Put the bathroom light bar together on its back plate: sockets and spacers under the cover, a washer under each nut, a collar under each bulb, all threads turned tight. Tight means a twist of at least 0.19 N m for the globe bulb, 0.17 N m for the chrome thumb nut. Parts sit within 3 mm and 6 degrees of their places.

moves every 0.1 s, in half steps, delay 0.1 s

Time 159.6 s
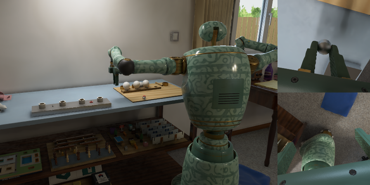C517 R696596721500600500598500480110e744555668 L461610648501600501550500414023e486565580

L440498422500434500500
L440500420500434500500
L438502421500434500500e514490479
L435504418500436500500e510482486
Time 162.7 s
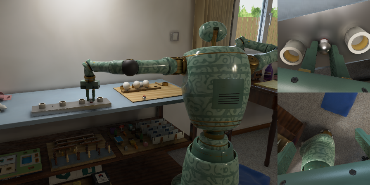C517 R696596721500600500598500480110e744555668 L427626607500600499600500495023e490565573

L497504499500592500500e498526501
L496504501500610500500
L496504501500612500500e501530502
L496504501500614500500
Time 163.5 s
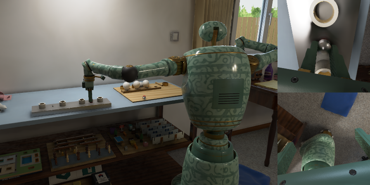C517 R696596721500600500598500480110e744555668 L427626608500600498505498400023e490574574

L501504502502612499500
L501504502501614502500e503526501
L501504502501614502500
Re500500500 L503504501500614500500e502528506
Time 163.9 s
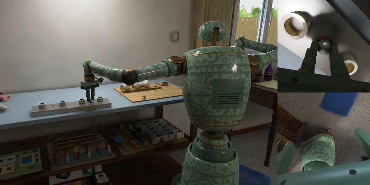C517 R696596721500600500598500480110e744555668 L427626608500600499438499422023e490578575

L503504501500612500500
L504504501502612499500e502526506
L504504501500612500500
L504504499500614500500e502528508
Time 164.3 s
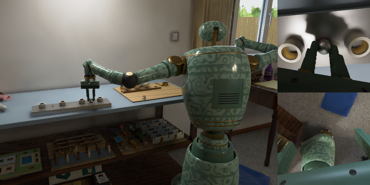C517 R696596721500600500598500480110e744555668 L427626609500600499400500503023e490583576

L504504499500614500500
L503504497500612500500e503530510
L503504497502612499500
L503504497502612499500
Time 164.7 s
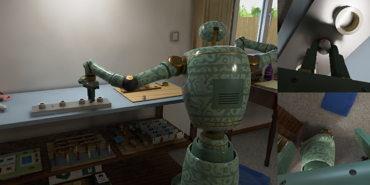C517 R696596721500600500598500480110e744555668 L428626608500600498435501576023e490589577

L503504495500612500500e503500495
L503504495500612500500
L501504496500614500500e501502497
L501504496499612498500
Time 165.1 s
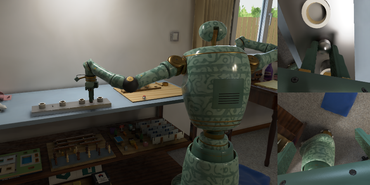C517 R696596721500600500598500480110e744554668 L428626608499600499513501599023e491590577

L501504496499604498500e502502499
L501504496500568500500
hold
hold
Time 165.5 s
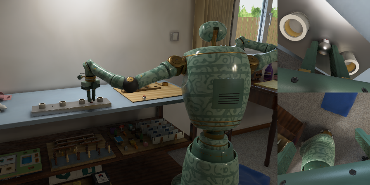C517 R696596721500600500598500480110e744554668 L428626607499600499567501574023e491590577

hold
L500500500500500500500
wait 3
L501502497500500500510
L501504497500490500500
L501504497499450498500
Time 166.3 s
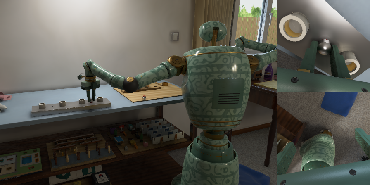C517 R696596721500600500598500480110e744554668 L428626607499600499567501575033e491590577

L499500498499410498500e500480492
L500498500500390500500
L500498500500386500500e501478489
L500498500500384500500
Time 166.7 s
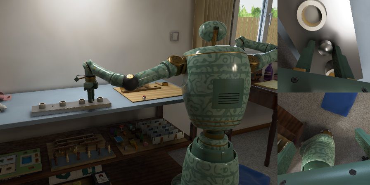C517 R696596721500600500598500480110e744554668 L428626607500600499507501600033e491587576

L498500501500386500500e500478492
L500500500500386500500
L500498500500386500500e500480494
L500498500500384500500
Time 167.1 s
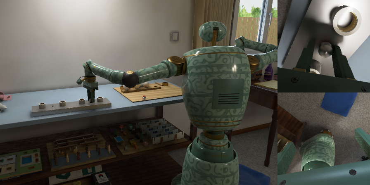C517 R696596721500600500598500480110e744555669 L428626607500600499429501570033e491581574

L500500500500384500500
L500500500500386500500e499476496
L500498500500386500500
L499498498500386500500e497476499
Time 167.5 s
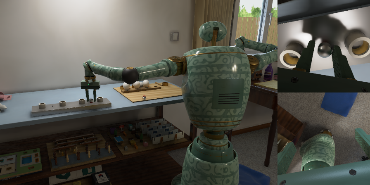C517 R696596721500600500598500480110e744555668 L428626608500600499400500503033e491576572

L500498500500384500500
L500500500502386499500e496478501
L500500500502386499500
L500500500500384500500e497478503
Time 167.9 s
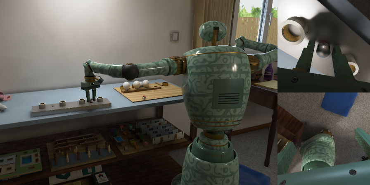C517 R696596721500600500598500480110e744554668 L428626607500600499440499420033e491570572

L500498500500386500500
L498498501500386500500e497476505
L500498500500386500500
L500500500500386500500e499476504
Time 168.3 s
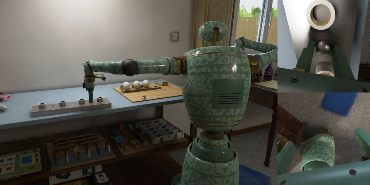C517 R696596721500600500598500480110e744555668 L427626608500600499521499402033e490565573

L500500500500384500500
L498500501500386500500
L500498500500394500467e500478506
L500498500503434501500
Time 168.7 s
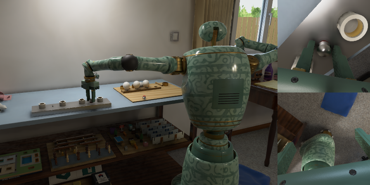C517 R696596721500600500598500480110e744555668 L427626608500600498582499443033e490559575

L500500500503484501500
L500500500500548500500
L500500500500596500500
L500500500500616500500e503530491
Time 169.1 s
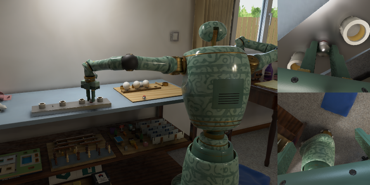C517 R696596721500600500598500480110e744555668 L427626608500600499585499447024e490558575

L499500498500620500500
L499500498502620499500
L499500498500620500500e503528495
L500500500500620500500
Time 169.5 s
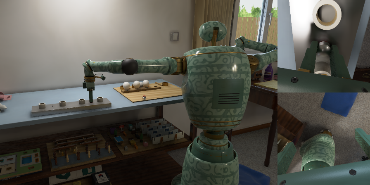C517 R696596721500600500598500480110e744554668 L427626608500600499512499401024e490564573

L500500500502620499500e501530497
L500500500502620499500
L499500498502620499500e502530499
L499500498502618499500
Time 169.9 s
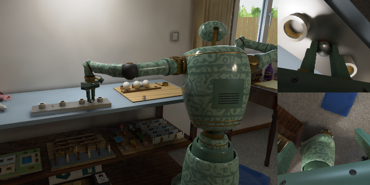C517 R696596721500600500598500480110e744554668 L427626608500600498430499428024e490570573

L499500498502618499500e503530501
L499500498500618500500
L499500498500620500500
L499500498500620500500e501524504
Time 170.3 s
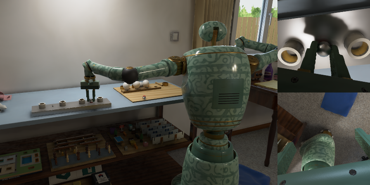C517 R696596721500600500598500480110e744554668 L427626608500600499400500508024e490576573

L499500498500620500500
L499500498500620500500e500528506
L499500498500618500500
L499500498500618500500e502526508
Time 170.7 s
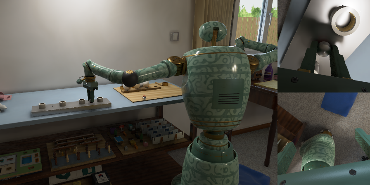C517 R696596721500600500598500480110e744555668 L427626608500600499435501576024e490581574

L499500498500620500500e503530510
L499500498500620500500
L499500498500620500500e500526513
L499500498500620500500
